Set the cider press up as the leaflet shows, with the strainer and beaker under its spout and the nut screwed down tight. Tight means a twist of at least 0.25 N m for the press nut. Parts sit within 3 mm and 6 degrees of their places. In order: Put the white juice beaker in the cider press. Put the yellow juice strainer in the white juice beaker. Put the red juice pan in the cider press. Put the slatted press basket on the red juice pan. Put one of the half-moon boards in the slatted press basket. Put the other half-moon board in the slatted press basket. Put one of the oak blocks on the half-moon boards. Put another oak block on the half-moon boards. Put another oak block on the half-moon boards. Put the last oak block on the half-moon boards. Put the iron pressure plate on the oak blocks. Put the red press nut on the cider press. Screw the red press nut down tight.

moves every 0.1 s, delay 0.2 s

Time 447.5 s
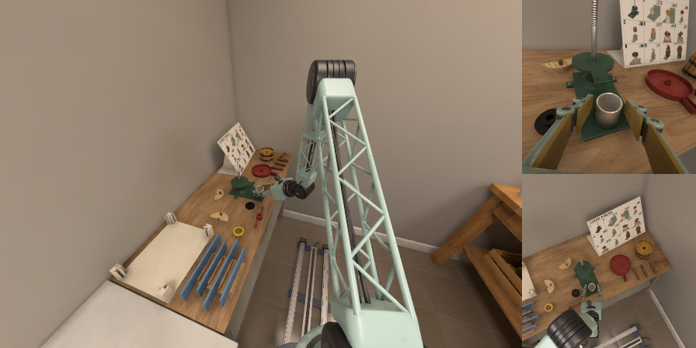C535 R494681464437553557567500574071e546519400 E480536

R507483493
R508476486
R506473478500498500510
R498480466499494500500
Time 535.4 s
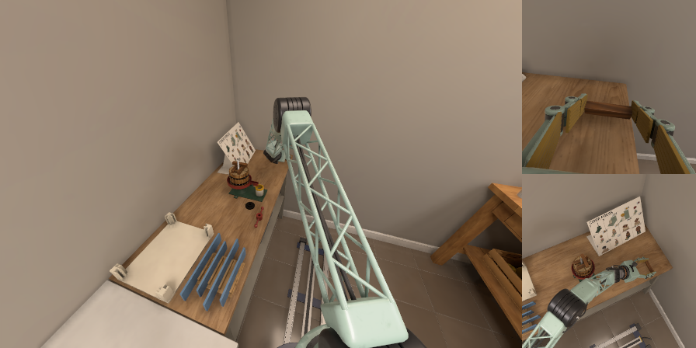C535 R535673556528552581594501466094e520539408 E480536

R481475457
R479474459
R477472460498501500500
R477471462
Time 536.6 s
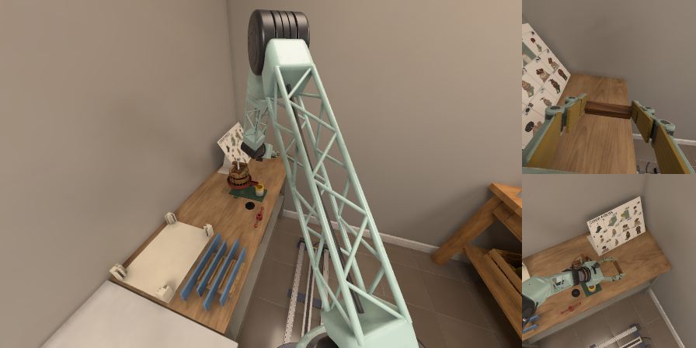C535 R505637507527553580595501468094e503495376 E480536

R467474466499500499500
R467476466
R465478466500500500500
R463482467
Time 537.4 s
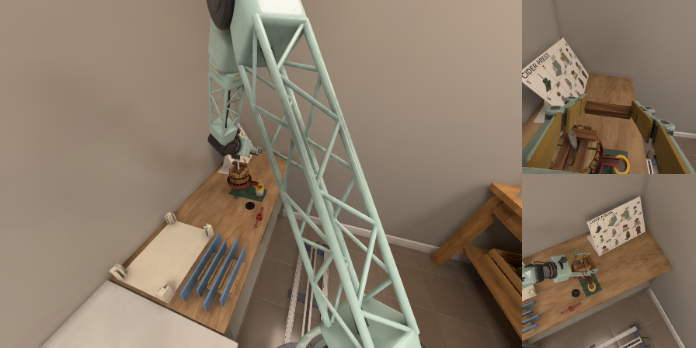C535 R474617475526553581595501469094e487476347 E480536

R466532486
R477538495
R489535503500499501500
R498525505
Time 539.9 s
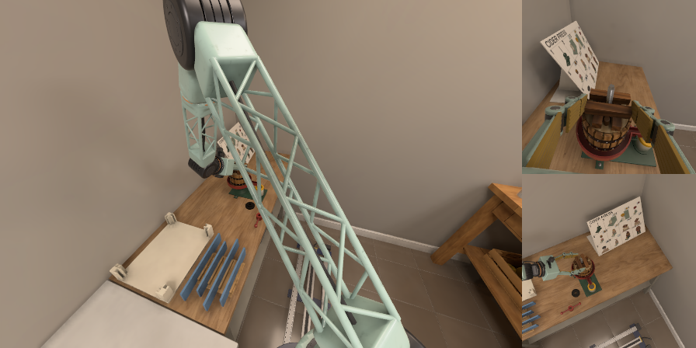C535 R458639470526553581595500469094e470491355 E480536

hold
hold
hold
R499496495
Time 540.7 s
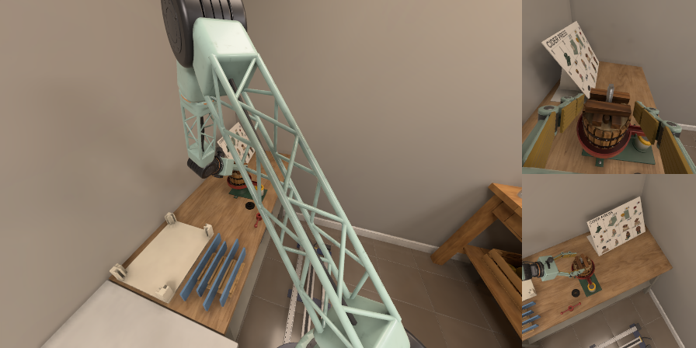C535 R457637466526553581595501469108e470488351 E480536

R515526468499497500500
R522541474498495500500
R525544474498494500500
R525542474498494500500
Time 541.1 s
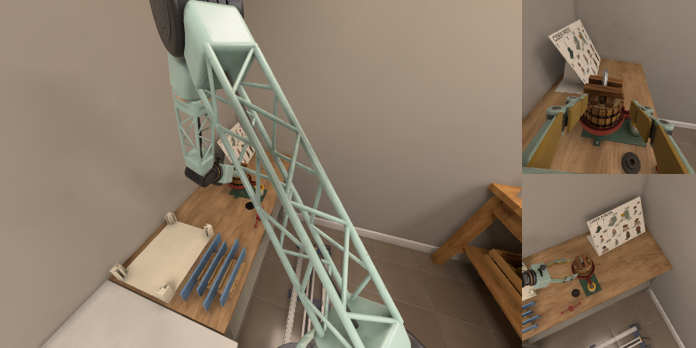C535 R459641453523554581596501473085e469487349 E480536

R523545475497494500500
R522545478497494500500
R520545480498495500500
R516540484498496500500
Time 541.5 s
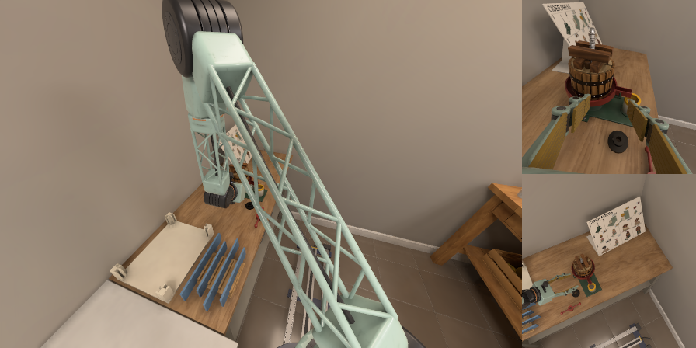C535 R471662441513556582599501483082e467500362 E480536

R511531489
R506518493499499500500
R502509497
hold
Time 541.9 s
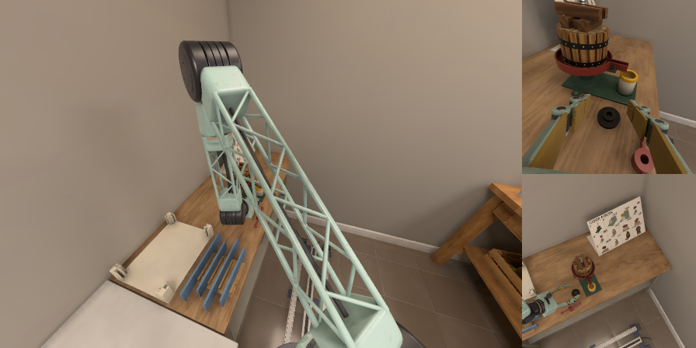C535 R477678435509557582599501489082e465512372 E480536

hold
hold
hold
hold
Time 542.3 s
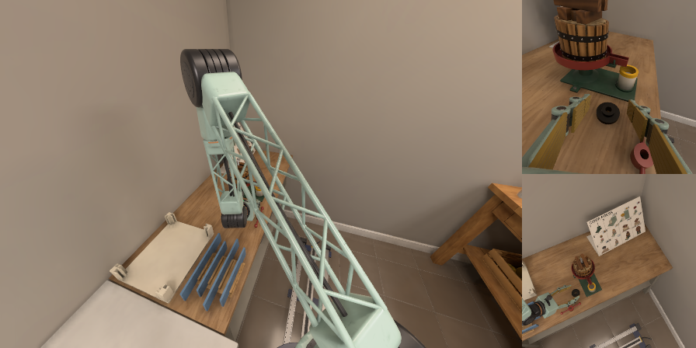C535 R477679434509557582599501489082e465512372 E480536

R500499500
hold
hold
hold
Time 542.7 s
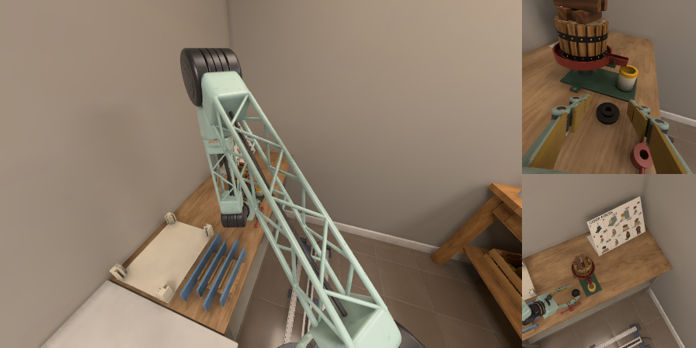C535 R477678434509557581599500489082e465512372 E480536

R501508504
R502516508
R502519509
R501513507
R500507503
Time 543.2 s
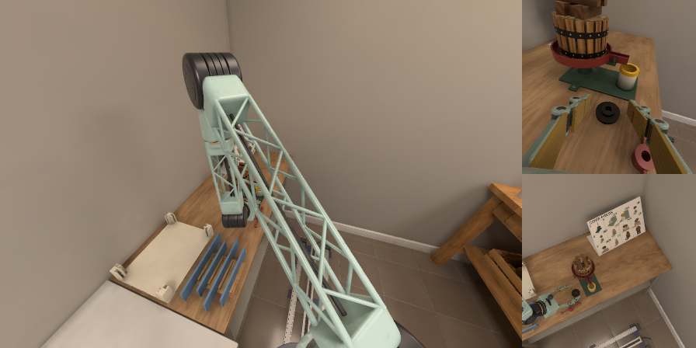C535 R478682436509558581599500489082e465515375 E480536

hold
R500500500
R500500500500500500460
R500500500500500500460
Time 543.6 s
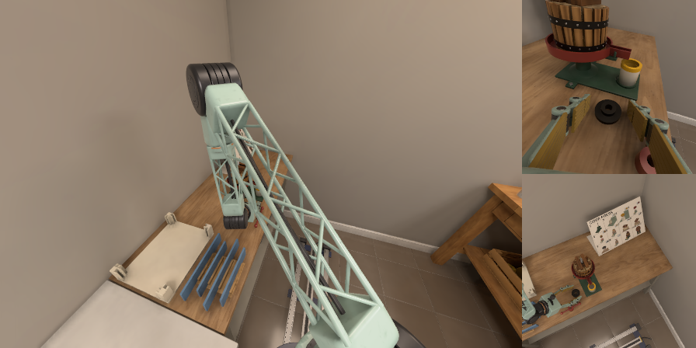C535 R478686438509557581599500489082e465520377 E480536

R500499500500500500460
R500499500500500500460
R500500500500500500460
R500500500500500500490
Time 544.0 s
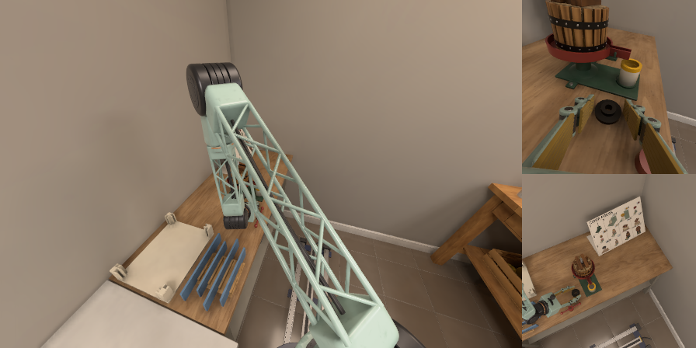C535 R478686438509557581599500489057e465519377 E480536

R500500500500500500490
R500500500500500500490
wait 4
R500490500
R500478500
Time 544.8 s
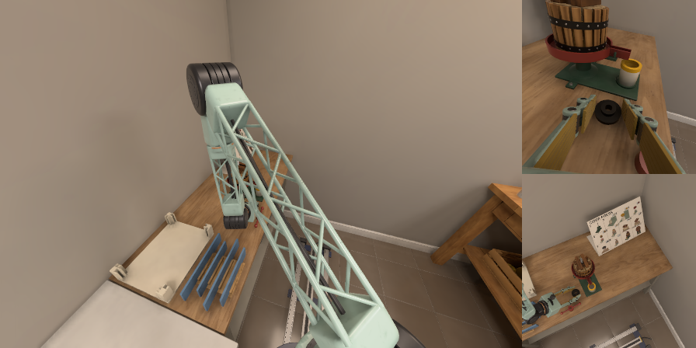C535 R478686438509557581599500489057e465519377 E480536

R499465500
R498456503499499500500
R496449506500498500500
R493446509500497500500
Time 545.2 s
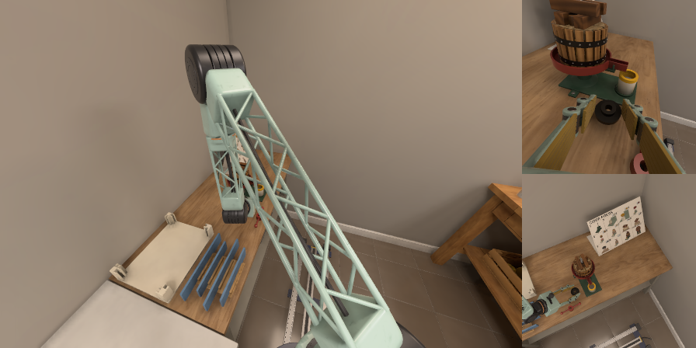C535 R478672438509558581599500489057e471505370 E480536

R490447513500496500500
R488448516501495500500
R486450518501495501500
R484451521501494501500
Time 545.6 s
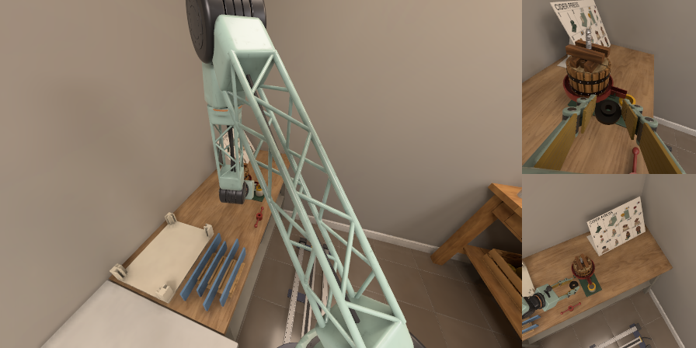C535 R473649444504558581600499495057e482484355 E480536

R482454524501494501500
R479457527501494501500
R476460530501494501500
R476465533501494500500
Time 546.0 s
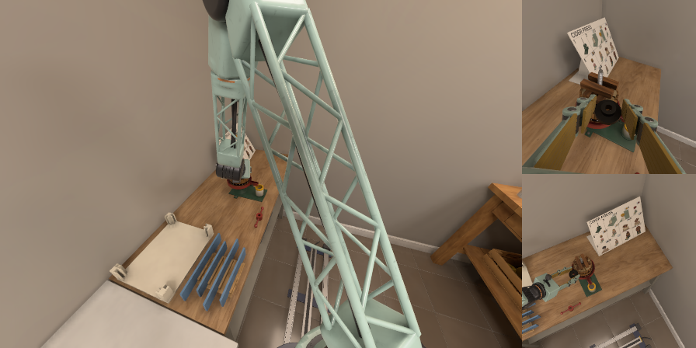C535 R466631452499558581600500502057e490474346 E480536

R481478537501495501500
R489492538502496501500
R502503531
R511507519
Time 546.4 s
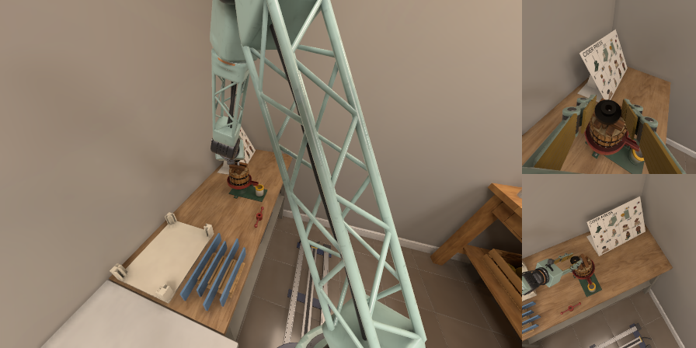C535 R457619469493559580600500509057e495471344 E480536

R511505507
hold
hold
hold
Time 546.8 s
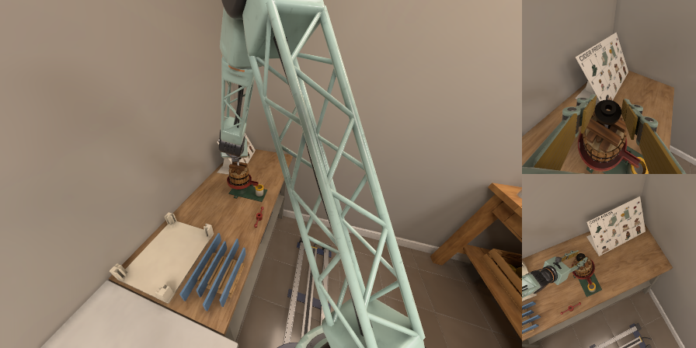C535 R460621474491557581599501511057e496473348 E480536

hold
R500500500
hold
R500501501
R500503501
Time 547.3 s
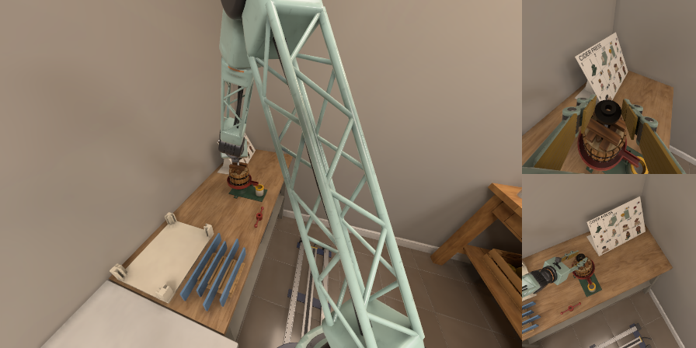C535 R460621474492557581599500510057e496473348 E480536

R500505500
R500506500
R500507500
R500509500
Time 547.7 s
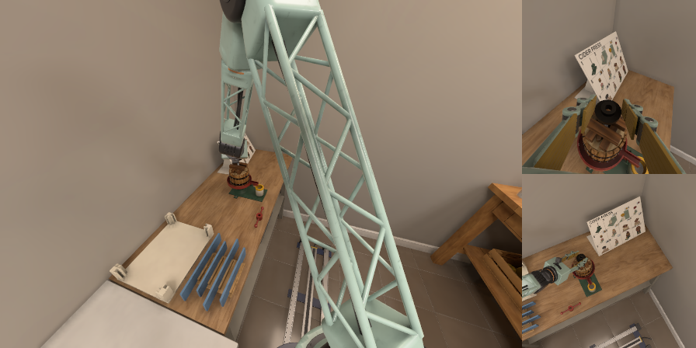C535 R460623474492557581600500510057e496474349 E480536

R500512499
R500514500
R500513500
R500512500
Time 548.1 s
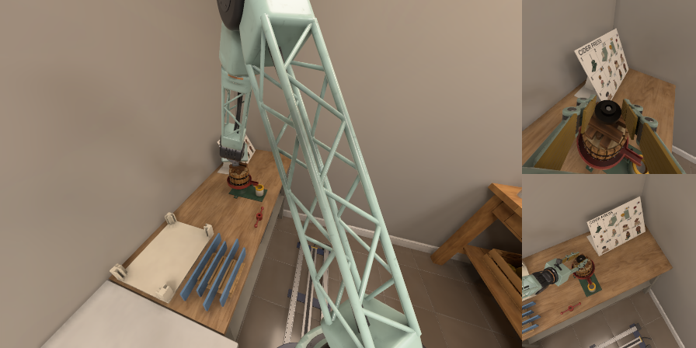C535 R460629474492557581600500510057e494478353 E480536

R500511500
R500508500
hold
R500501500499500500500
